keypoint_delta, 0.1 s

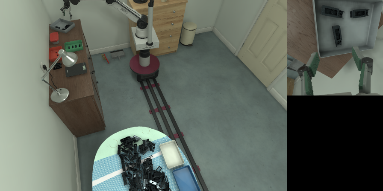R -969 1194 2106, -33 94 10, -90 -34 26, 76. Base. Camera 2151, 0 81 59, 100 0 0

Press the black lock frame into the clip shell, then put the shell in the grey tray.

R501499500 B500500500
